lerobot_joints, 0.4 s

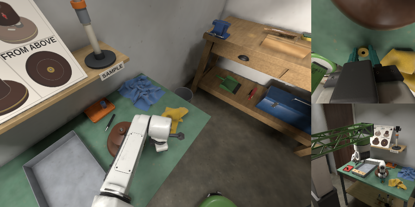R joints -70 61 118 111 -52 -79 -115, 634 11 12, 0 0 -100, 89 -46 0, 33. Torso joints 520. Base. Head -40 53. Camera 499 148 633, 46 -38 -80, -64 -77 0
{"j1.pos": -70.1, "j2.pos": 60.6, "j3.pos": 117.6, "j4.pos": 111.5, "j5.pos": -51.8, "j6.pos": -78.6, "j7.pos": -115.1, "grip.pos": 35, "t1.pos": 520.3, "forward.pos": 0.0, "left.pos": 0.0, "turn_left.pos": 0.0, "pan.pos": -40.0, "tilt.pos": 53.4}

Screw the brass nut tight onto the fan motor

{"j1.pos": -71.0, "j2.pos": 61.6, "j3.pos": 113.8, "j4.pos": 115.9, "j5.pos": -54.0, "j6.pos": -83.6, "j7.pos": -120.4, "grip.pos": 17, "t1.pos": 520.4, "forward.pos": 0.1, "left.pos": -0.1, "turn_left.pos": 0.0, "pan.pos": -40.0, "tilt.pos": 53.4}
